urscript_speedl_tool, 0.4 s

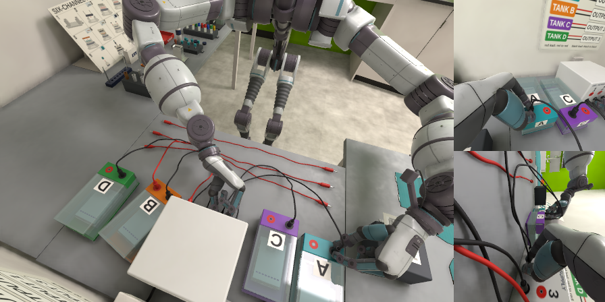R 9 596 232, -22 58 -78, 94 -9 -33, 0, tips 25 44 153, 25 70 154, 9 56 79. L 302 544 132, -55 81 19, 33 0 94, 0, tips 23 -47 152, 25 -73 154, 9 -56 79. Base. Camera 632, 3 78 62, 100 -4 0

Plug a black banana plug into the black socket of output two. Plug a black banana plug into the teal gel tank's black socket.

speedl(in_tool([-0.003, 0.000, 0.006, 0.00, 0.00, 0.00]), a=5) # right
rq_move(255) # right
set_thumb([0.000, 0.000, 0.000]) # right
set_index([0.000, 0.000, 0.000]) # right
set_middle([0.000, 0.000, 0.000]) # right
speedl(in_tool([-0.006, -0.002, 0.007, 0.00, 0.00, 0.00]), a=5) # left
rq_move(254) # left
set_thumb([0.000, 0.000, 0.000]) # left
set_index([0.000, 0.000, 0.000]) # left
set_middle([0.000, 0.000, 0.000]) # left
set_base([0.000, 0.000, 0.000])
